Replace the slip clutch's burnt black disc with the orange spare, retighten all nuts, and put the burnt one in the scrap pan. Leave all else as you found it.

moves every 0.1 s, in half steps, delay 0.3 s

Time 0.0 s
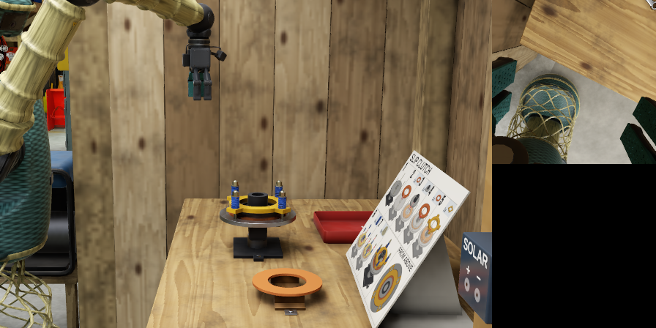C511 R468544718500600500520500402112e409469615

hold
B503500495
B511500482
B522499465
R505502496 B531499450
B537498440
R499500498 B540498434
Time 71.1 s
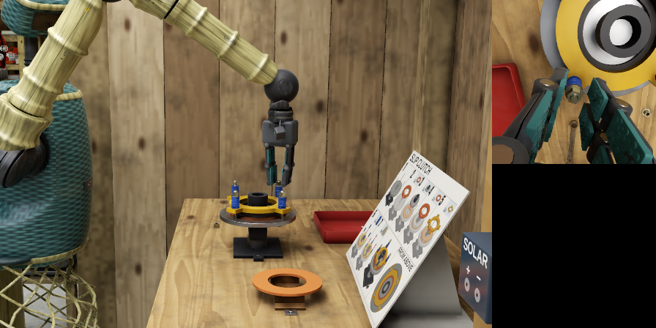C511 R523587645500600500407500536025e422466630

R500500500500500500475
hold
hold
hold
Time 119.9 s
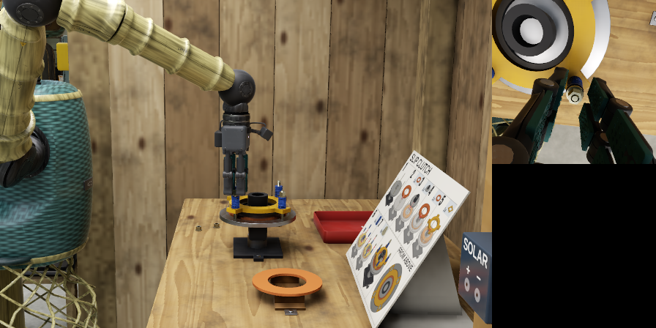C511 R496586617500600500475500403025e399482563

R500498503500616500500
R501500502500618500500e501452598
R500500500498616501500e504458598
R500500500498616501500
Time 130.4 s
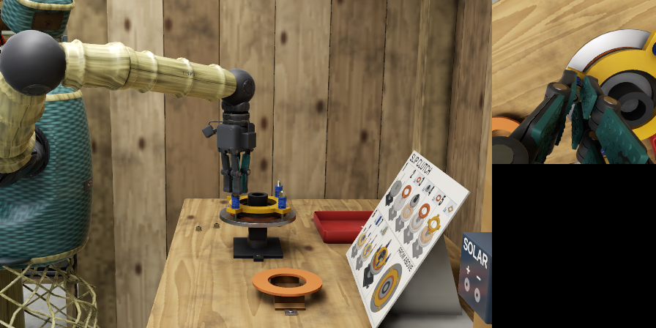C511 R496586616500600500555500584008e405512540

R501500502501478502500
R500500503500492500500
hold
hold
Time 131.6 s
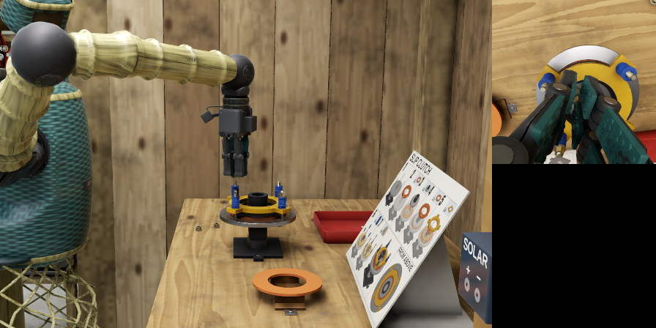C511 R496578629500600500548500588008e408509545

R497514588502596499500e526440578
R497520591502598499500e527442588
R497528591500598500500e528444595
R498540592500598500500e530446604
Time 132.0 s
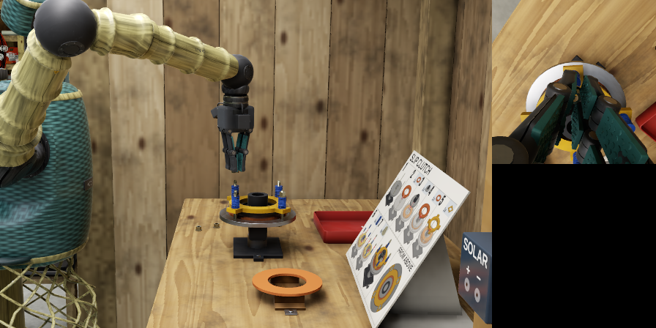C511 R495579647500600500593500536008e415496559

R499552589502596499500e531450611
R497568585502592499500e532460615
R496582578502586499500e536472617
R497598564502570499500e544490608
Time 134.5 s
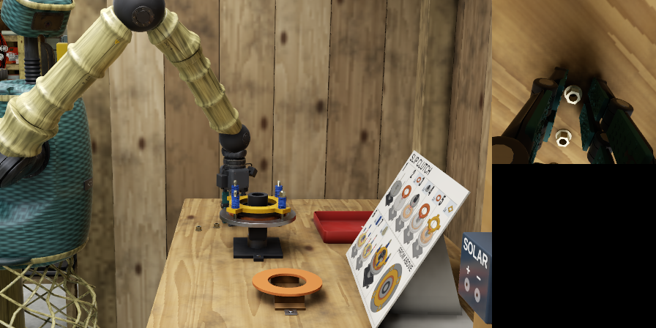C511 R494625685500600500547500412026e440483619

R502418493500508500500e458468473
R507400486500516500500e448462468
R513392472500530500500e440458471
R517394459500544500500e436458476
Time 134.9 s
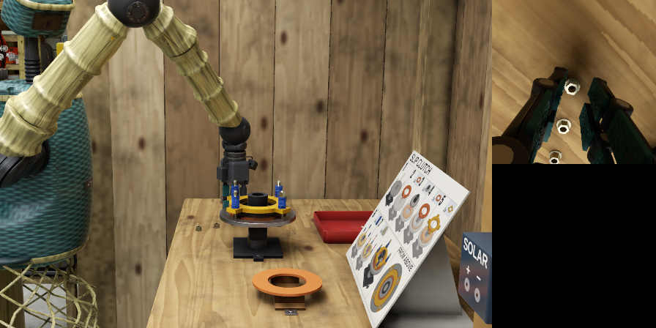C511 R494618685500600500546500411026e437481617

R525402443500562500500e436458485
R530412431498574501500e439460498
R536422420498586501500e444462506
R538432413498596501500e451466517
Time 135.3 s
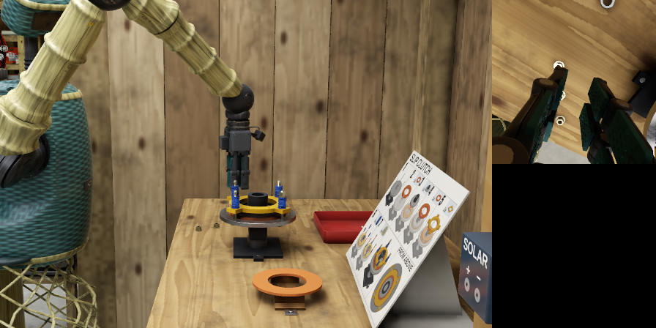C511 R497595678501600501521500402026e425472611

R542446405498604501500e460470527
R543458404497606500500e474476537
R545470402497606500500e486482542
R543480401497606500500e497490545
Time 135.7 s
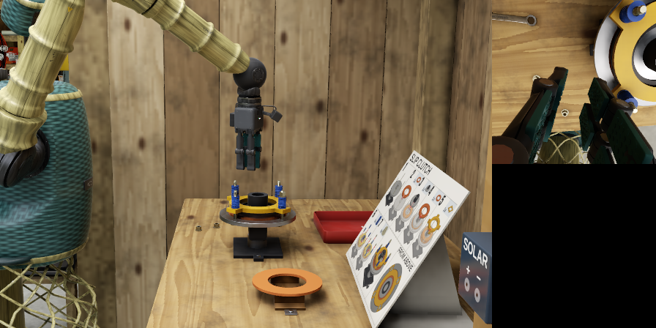C511 R505579660500600501456501410026e412464611

R543490401497606500500e510498547
R543498401497608500500e521504548
R543512404497606500500e534510545
R540528412499596498500
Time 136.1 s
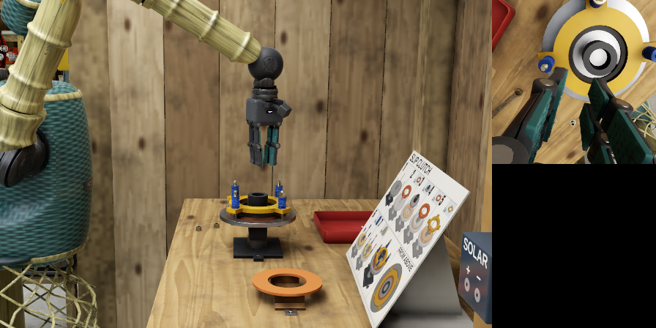C511 R514573638500600500405500469026e409460619

R526540442499564498500
R512544471497532500500
R502526493
R500510500
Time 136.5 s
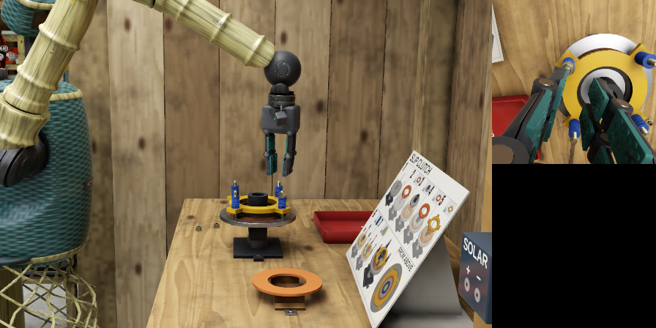C511 R523576619500600501409499541026e415462627

hold
hold
R500514500500500500500
R501526502
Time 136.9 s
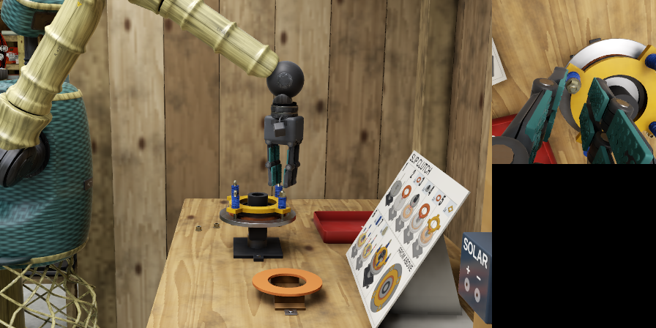C511 R524581617500600500412500548026e419464629

R501530502
R500524500
hold
R498502501
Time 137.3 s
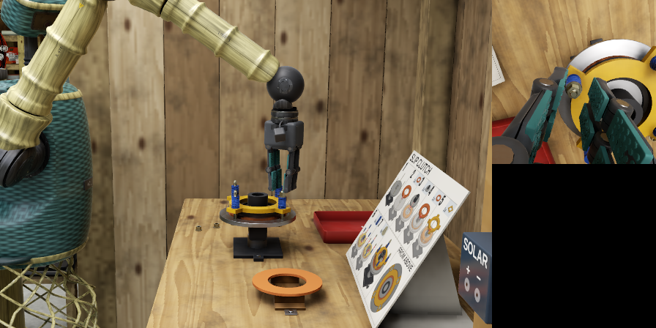C511 R524585617500600500412500548026e421465629

hold
R498500501500502500474
R500500500
hold
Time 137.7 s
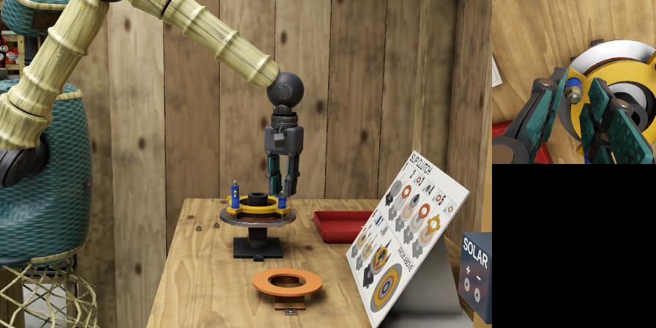C511 R524587617500600500412500548026e422466629

hold
hold
hold
hold
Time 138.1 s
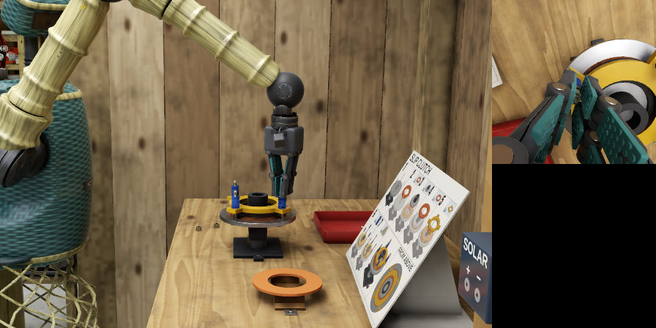C511 R524587617500600500413500549008e422466629

hold
R500500500500452500500e494502454
R500500500502406499500
R500500500503388500500
R500500500501388502500e491520402
R500498500503388500500
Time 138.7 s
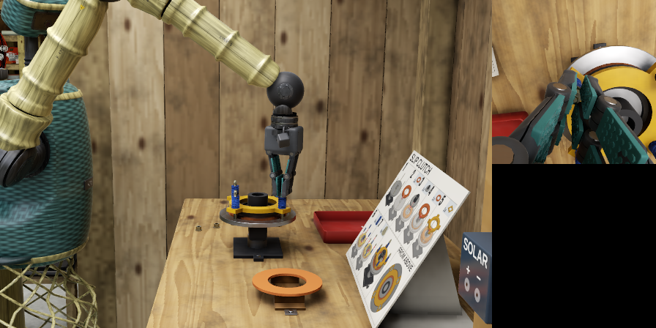C511 R524587617500600499404500527008e422466626

R500498500503388500500
R500498500503388500500e496534408
R501498502501388502500
R500498500501388502500e500542415
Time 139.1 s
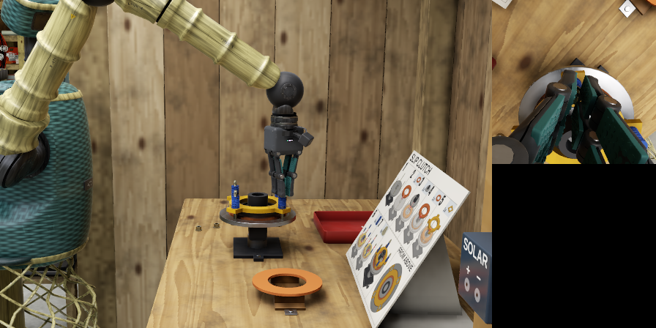C511 R524587617500600499415500447008e420470606

R501498502501388502500
R500498500503390500500
R500498500503390500500e503548428
R500498500501390502500
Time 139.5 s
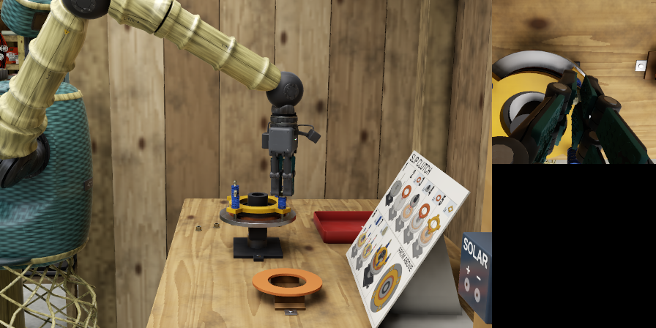C511 R524587617500600499483499401008e419477589

R500498500501388502500e505552439
R501496502501388502500
R501496502501388502500
R501496502500390500500e506546455
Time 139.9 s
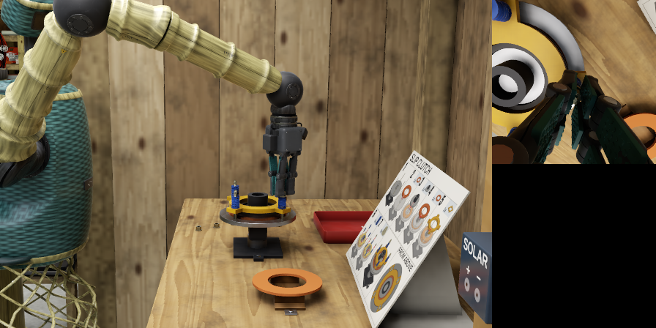C511 R524587617500600500561500421008e420486574

R500496500502390499500
R500496500501390502500
R500496500500388500500e506542471
R501496502500390500500
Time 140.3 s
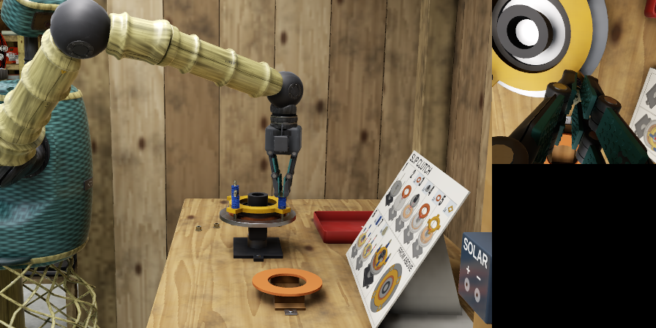C511 R524587617500600500600500492008e421497564

R500496500500394500500
R500496500500394500500e507538475
R500496500500394500500
R500496500501420502500
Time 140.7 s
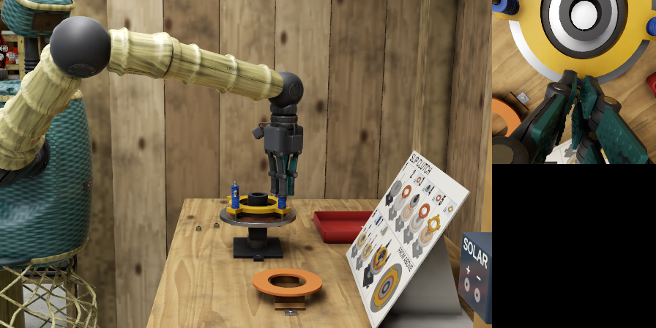C511 R524587617500600500574500568008e422506557

R501496502500452500517
R501496502500478500500
hold
hold
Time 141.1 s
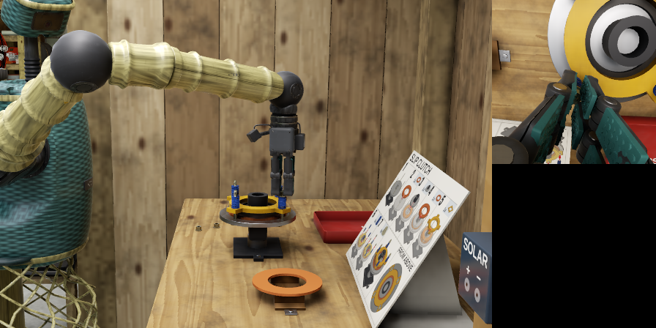C511 R524587617500600500517500599008e423512553

R498500501500504500500
R498500501500536500500
R498500501500578500500e496480511
R500498503500600500500
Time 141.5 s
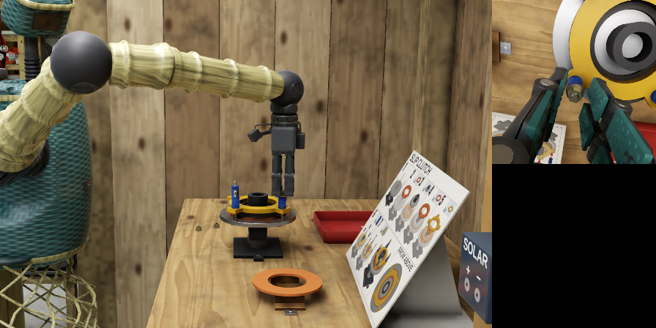C511 R524587617500600500511500599025e423513553

R500500503500606500500e496470520
R500498500500608500500
R500500500500608500500
R498498501500612500500e494460529
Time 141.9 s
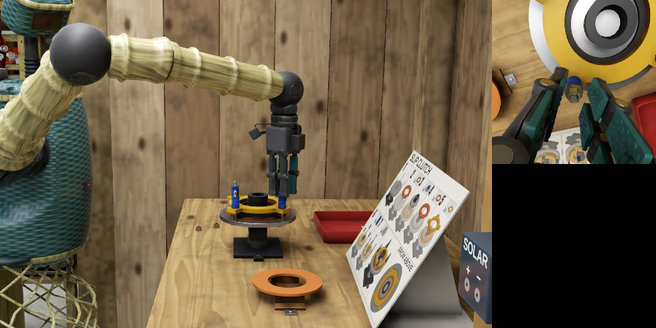C511 R524587617500600500563500577025e423509555

R498498501500612500500
R500500500500610500500e495460534
R500500500498610501500
R500500503498612501500e496456544
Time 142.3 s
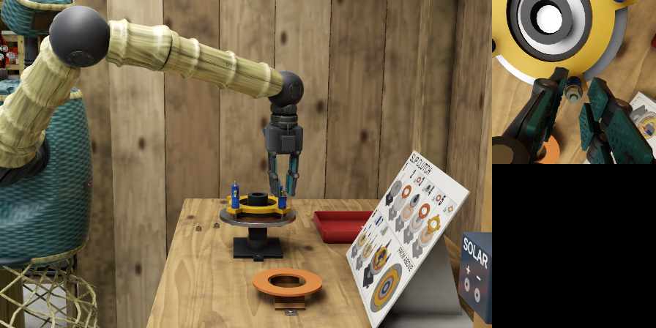C511 R524587617500600501600500506025e421501560

R500496503499614498500
R498498501499616498500e494454551
R498498501500616500500
R500500500500616500500
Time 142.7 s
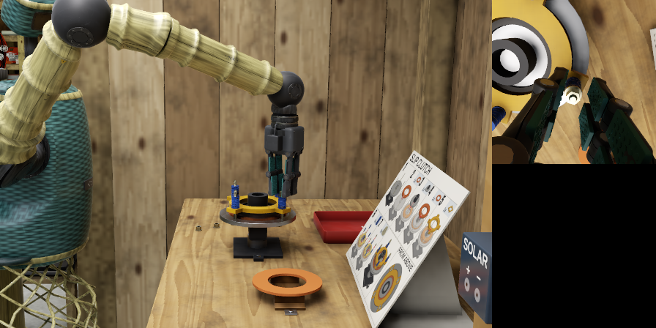C511 R524587617500600500572500430025e420491569

R501500502500616500500e498454571
R500498503498618501500
R500498500498616501500e501460579
R500500500500616500500
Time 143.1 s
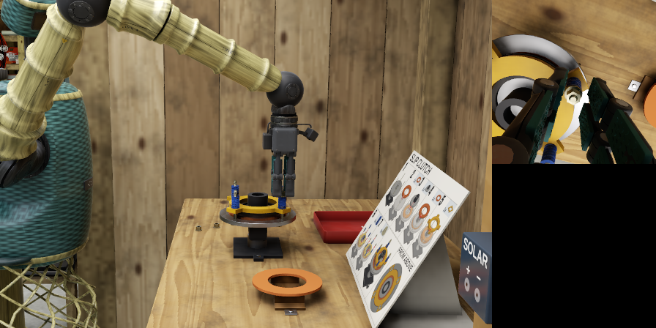C511 R524587617500600500493500400025e419481581

R498500501499616498500e503466585
R498498501497616500500
R498500501498616501500
R500500500500616500500e507482593
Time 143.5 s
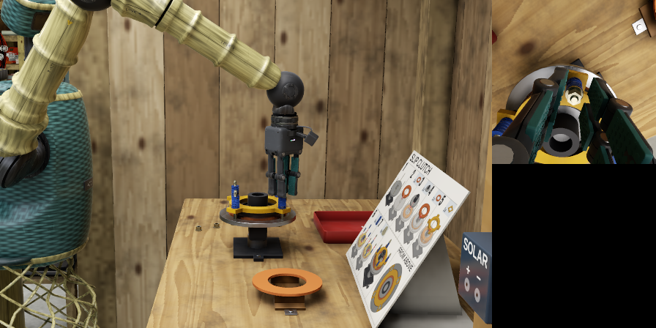C511 R524587617500600500419500441025e419473598

R500500500500616500500
R500500500500606500500
R501498502497564500500e507498553
hold
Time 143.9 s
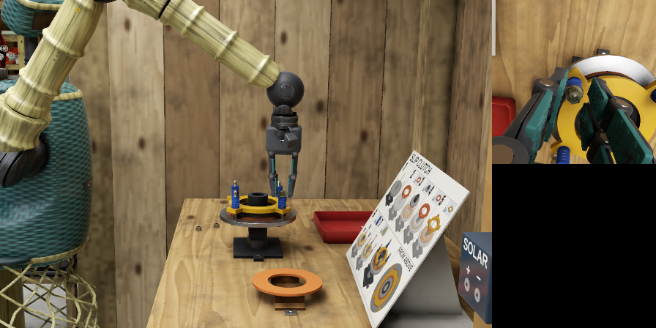C511 R524587617500600500403500524025e421467618

R499500498500502500500
hold
R500500503500498500475
hold
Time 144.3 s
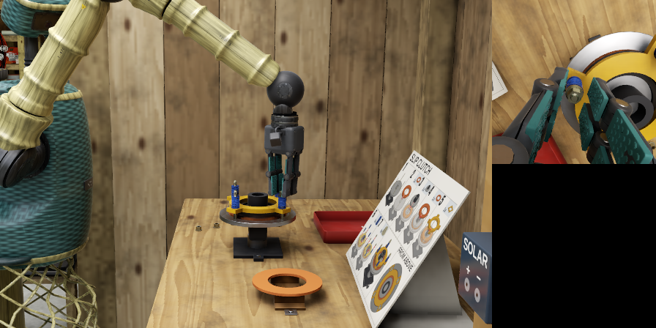C511 R524587617500600500420500560025e422466630

R499500498500500500500
hold
hold
hold
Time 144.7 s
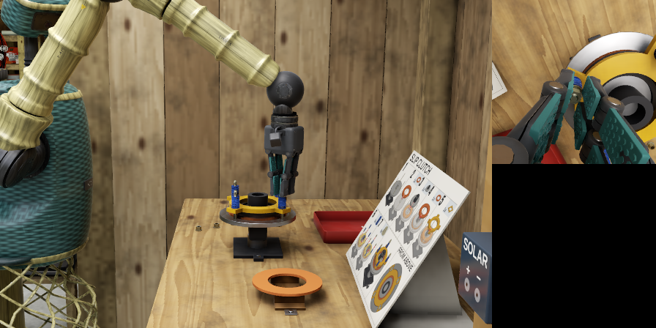C511 R524587617500600500419500559009e422466630

R500500500500488500500
R500500500500448500500
R500500500500408500500
R500500500501388502500
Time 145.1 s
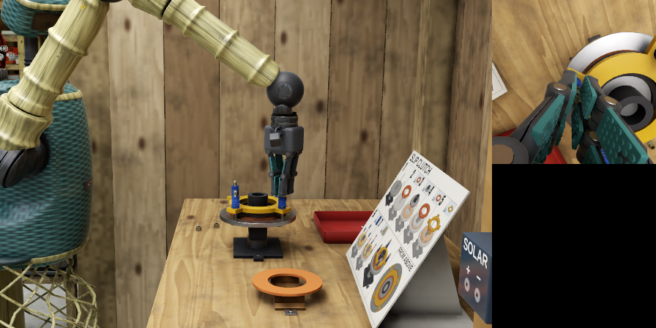C511 R524587617500600500419500559008e422466630

R500500500501386502500e491518399
R500498500503384500500
R500498500503384500500
R500498500503386500500e496532408
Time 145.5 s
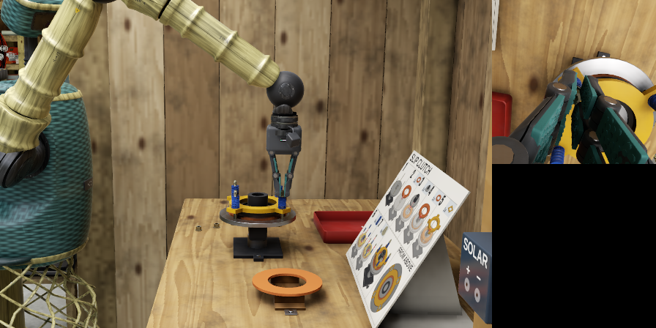C511 R524587617500600499400500495008e421467618

R501498502503386500500e497538406
R501498502501388502500
R501498502501386502500e501546416
R501498502501386502500
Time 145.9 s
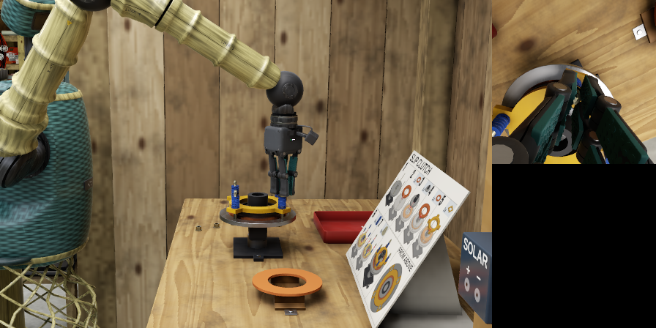C511 R524587617500600499439500421008e419473598

R500498500503386500500
R500498500503386500500e503552434
R500498500501386502500
R500496500501386502500e506552444
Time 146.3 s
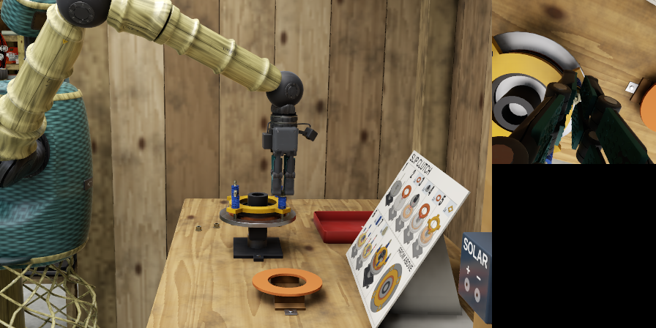C511 R524587617500600499519499402008e419482581

R501496502501386502500
R501496502501388502500
R501496502500390500500e507546462
R500496500500390500500
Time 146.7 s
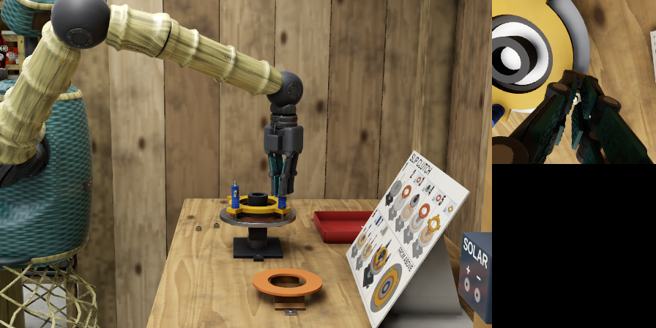C511 R524587617500600500586500450008e420492568

R500496500501390502500
R500496500500392500500e507540472
R501496502500390500500
R500496500501390502500
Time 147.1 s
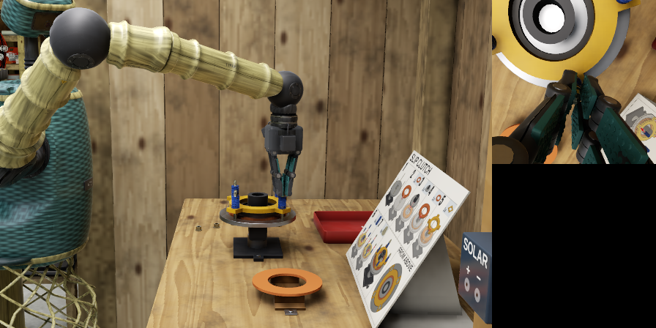C511 R524587617500600500596500529008e421502560

R501496502501392502500e506534479
R500496500500416500500
R500496500500450500517
R500496500500476500500
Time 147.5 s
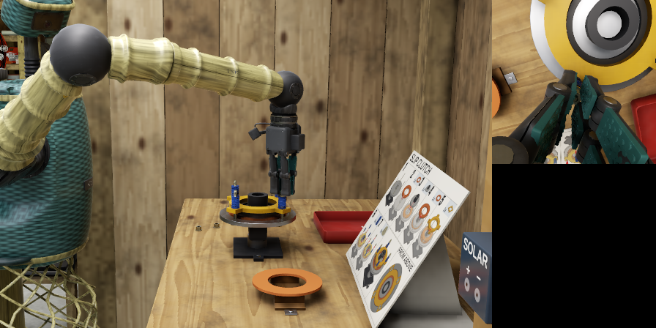C511 R524587617500600500544500590008e423509555

hold
R500502503501498502500
R500502503500500500500
R500500503500532500500
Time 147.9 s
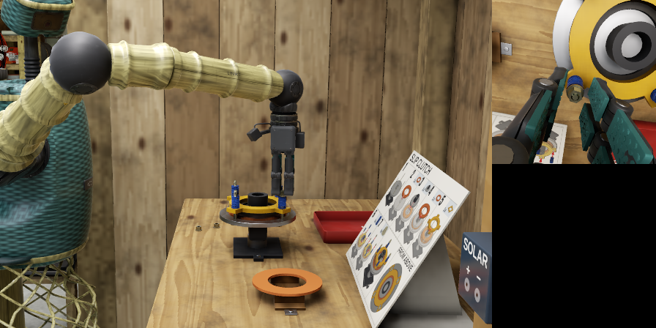C511 R524586616500600500511500599025e423513552

R498498501500574500500e496480511
R500498503500600500500
R500500503500606500500e496470520
R500498500500608500500
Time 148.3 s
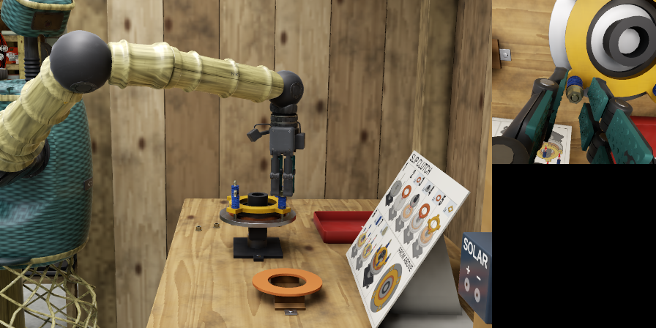C511 R524587617500600500527500596025e423512553

R500498500500610500500
R498498501500610500500e495462528
R500498503500610500500
R498500501500612500500e495460534
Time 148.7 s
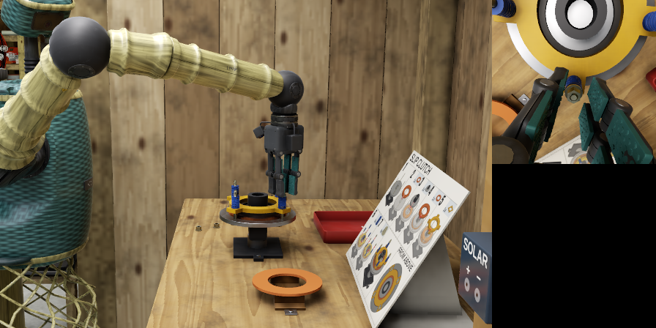C511 R524587617500600500588500548025e422506557

R500500500498610501500
R500498503498610501500e496458541
R500498503499614498500
R500500500499616498500
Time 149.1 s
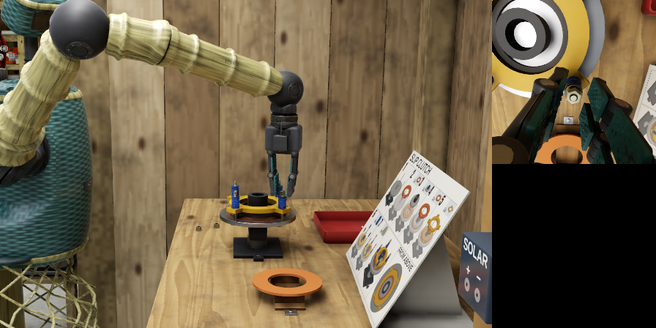C511 R524587617500600501595500467025e421497563

R500498500500616500500e495454555
R500498503500616500500
R500500500500618500500e497454566
R498498501498616501500
